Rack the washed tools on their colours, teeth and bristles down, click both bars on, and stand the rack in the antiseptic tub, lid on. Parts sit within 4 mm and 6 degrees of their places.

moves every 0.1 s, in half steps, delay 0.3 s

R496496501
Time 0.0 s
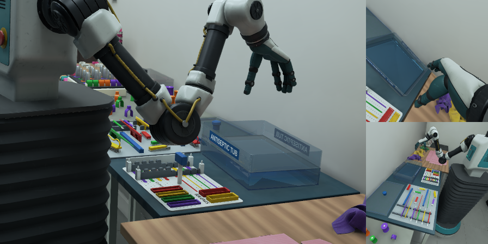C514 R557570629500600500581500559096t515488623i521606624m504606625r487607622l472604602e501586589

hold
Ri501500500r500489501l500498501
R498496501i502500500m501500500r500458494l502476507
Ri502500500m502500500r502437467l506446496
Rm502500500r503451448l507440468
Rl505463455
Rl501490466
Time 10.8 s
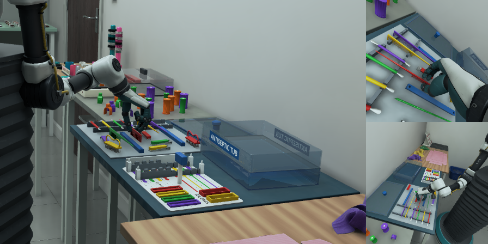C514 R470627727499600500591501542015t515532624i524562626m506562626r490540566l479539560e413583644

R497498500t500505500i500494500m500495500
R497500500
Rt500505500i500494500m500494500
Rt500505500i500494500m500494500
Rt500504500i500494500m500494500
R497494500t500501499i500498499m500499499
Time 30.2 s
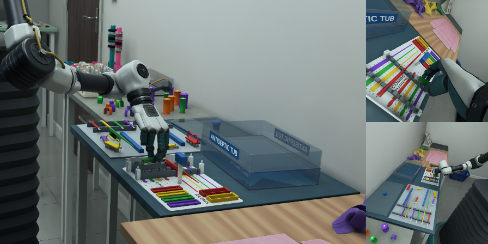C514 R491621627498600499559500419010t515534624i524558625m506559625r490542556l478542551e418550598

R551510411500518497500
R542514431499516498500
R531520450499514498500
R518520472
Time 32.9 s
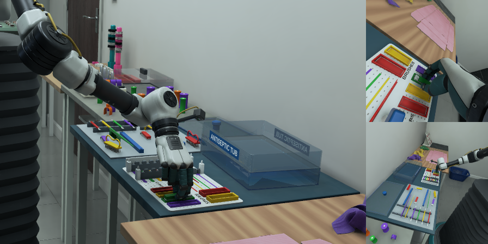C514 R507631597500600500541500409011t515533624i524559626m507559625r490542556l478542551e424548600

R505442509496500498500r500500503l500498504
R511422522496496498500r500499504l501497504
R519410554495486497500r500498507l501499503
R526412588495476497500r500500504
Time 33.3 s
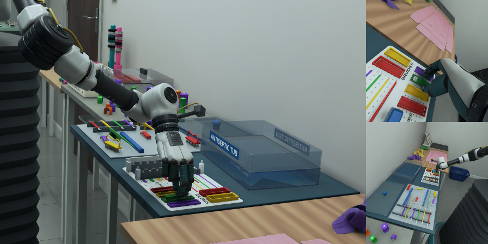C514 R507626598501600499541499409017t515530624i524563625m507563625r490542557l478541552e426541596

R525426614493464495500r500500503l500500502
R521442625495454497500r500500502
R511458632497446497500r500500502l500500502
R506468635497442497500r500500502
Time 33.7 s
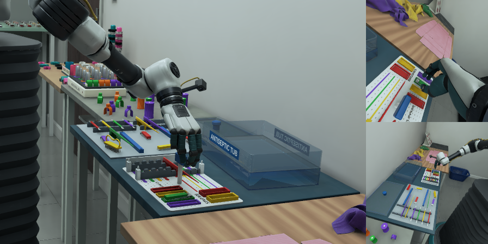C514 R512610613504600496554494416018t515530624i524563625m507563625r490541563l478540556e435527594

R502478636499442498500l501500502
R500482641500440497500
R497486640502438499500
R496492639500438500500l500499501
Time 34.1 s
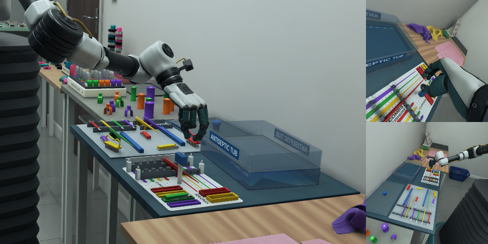C514 R514603639507600496582492443018t515530624i524563625m507563625r490541565l478540558e429547602

R496496642500440500500
R497500640500440503500
R499504639500442503500
R502510639500444503500
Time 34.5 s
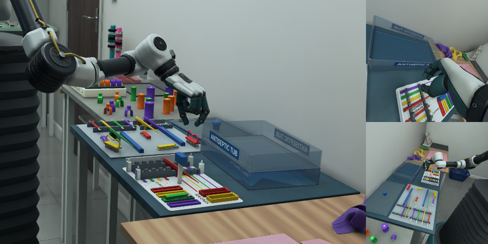C514 R514601663508600499597492476018t515530624i524563625m507563625r490541566l478539559e425562614

R505520637498448504500
R507528630498452507500
R510538614498462507500
R510544593498470504500
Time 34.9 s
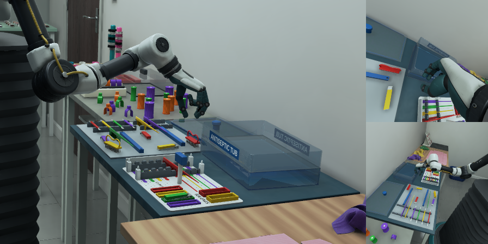C514 R514604694505600501598494519018t515530624i524563625m507563625r490541566l478539559e423576645

R509548563497482503500
R506548539498490501500
R503540519500496503500
R499526506
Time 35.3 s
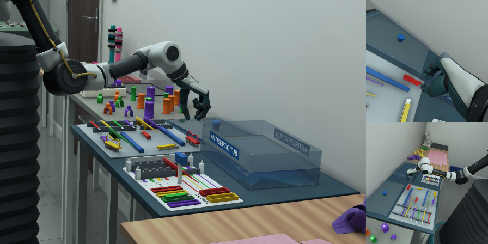C514 R516613714501600500592499540018t515530624i524563625m507563625r490541566l478539559e425576664

R498512501
hold
hold
hold
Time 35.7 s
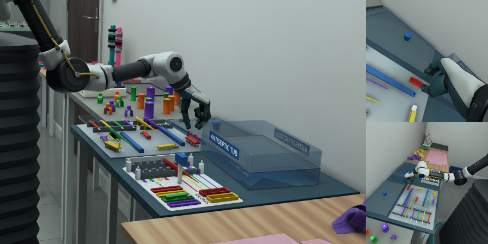C514 R517619716499600500591501541018t515530624i524563625m507563625r490541566l478539559e426576667

R497502500t500495500i500505500m500505500
R497510500
R497522500m500504500
R497530500
R497530500
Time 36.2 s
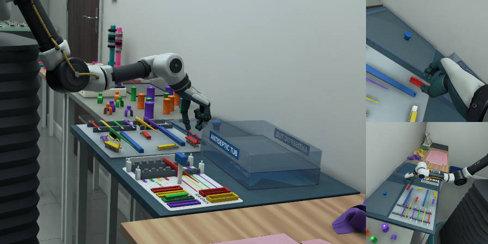C514 R517620716500600500591500541023t515528624i524566625m507566625r490541566l478539559e426576667

R497524500
R498516501
R498510501
R498506501
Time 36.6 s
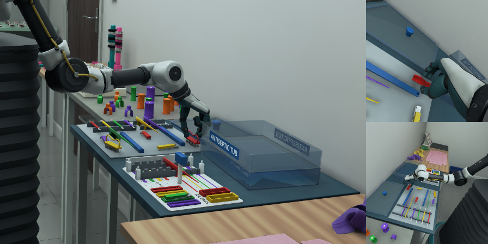C514 R517627716499600500591500541027t515526624i524568625m507568625r490541566l478539559e425576668

hold
R497498500
hold
hold
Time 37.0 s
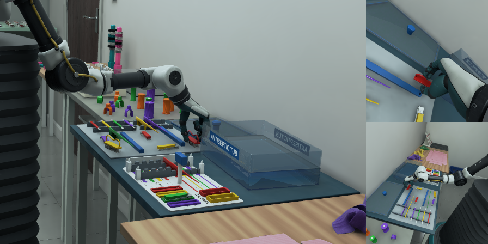C514 R517629716500600500591500541027t515526624i524568625m507568625r490541566l478539559e425576668

hold
R499498498t500505500i500495500m500495500
hold
R499498498499500498500t500505500i500495500m500495500
Rt500501500i500499500m500499500
Rt500506498i499497499m500497499r500500499l501500499
R496496501t501512497i499494498m499495498r500500497l501500497
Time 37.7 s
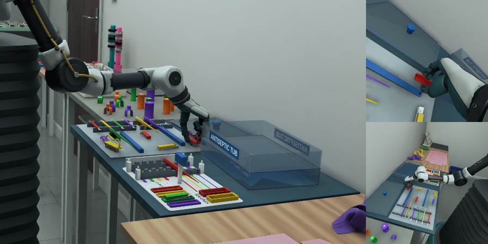C514 R517629716500600500591500541019t515530624i524563626m507563625r490541566l478539559e425576668

R496484501t501513496i499493498m499494497
R493470498502498499500t501513496i499493498m499494497r500500497l501501497
R480452488503496497500m500494498r500500497l501501497
R463442474503494495500
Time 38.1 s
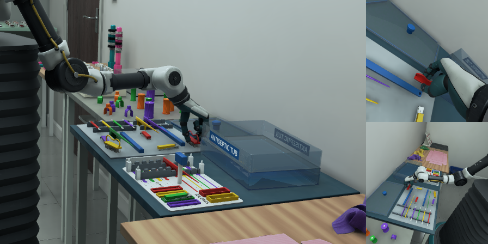C514 R517629716500600499591500541016t515532624i524562625m506562625r490541563l479539557e424576668

R451438442503500495500r500500497l500500498
R453442409505512493500
R470454387505526496500r500501497l500500498
R491466377503538497500
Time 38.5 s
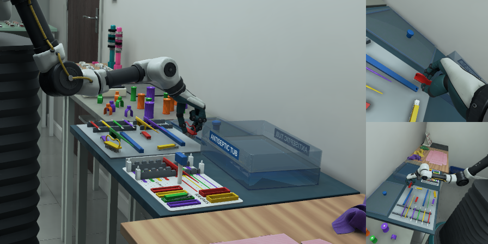C514 R512619711503600502590496543015t515532624i524562625m506563625r490540560l479540554e420579658

R513478372502548499500
R524488373500554497500r500501498l500501499
R533494374499558498500
R535498377500560500500
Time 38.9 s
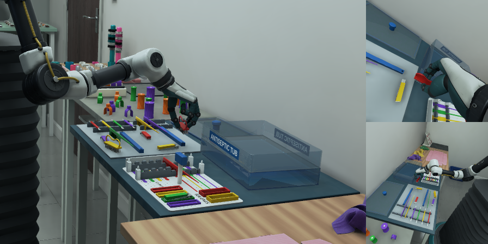C514 R509612687506600503598493521015t515532624i524562625m506563625r490541557l479540552e417575633

R539504376500562500500
R542508376498564501500
R544512378500566503500
R543514380500566503500
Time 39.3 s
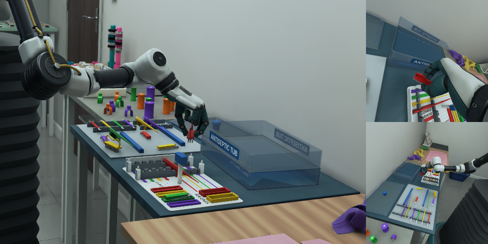C514 R516612661508600501598493480015t515532624i524562625m506563625r490542556l478541551e422566618

R541522380500566503500
R536524381500564503500
R528526393503558503500
R520526408503550503500
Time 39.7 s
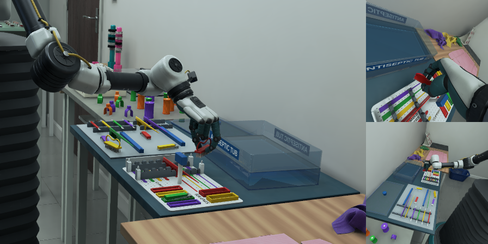C514 R524615636505600498579495440015t515532624i524562625m506563625r490542556l478541551e429561616

R511526426503542503500
R507524442503532503500
R501520460503522503500
R496512477501512502500
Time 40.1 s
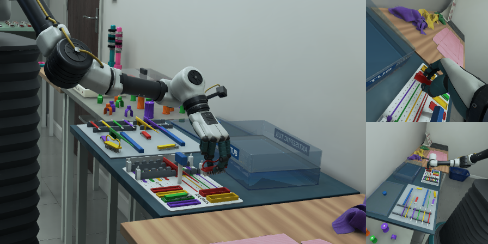C514 R529621617502600499553498415015t515532624i524562625m506563625r490542556l478541551e436559621

R495504491
R496500498
hold
hold
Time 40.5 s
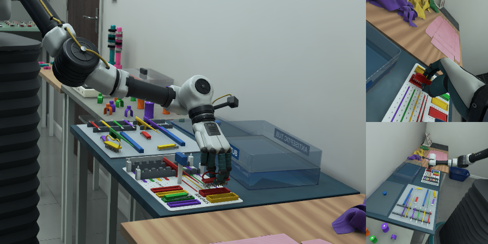C514 R529625611501600500544500410015t515532624i524562625m506563625r490542556l478541551e438559624

hold
R500500503
R500506503
R498512501
R497512503497500500500
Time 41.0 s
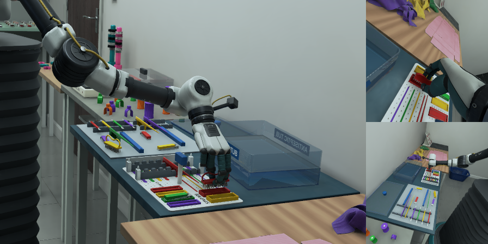C514 R529625611501600500544500410015t515532624i524562625m506563625r490542556l478541551e438559624

R498508501
R498506501
hold
R497500503
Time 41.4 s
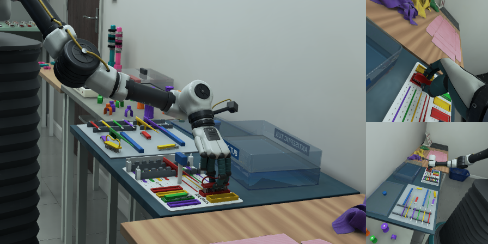C514 R530628611501600499544499410015t515532624i524562625m506563625r490542556l478541551e438560627

Rt500511497m500493497r499501500l500501500
hold
hold
hold
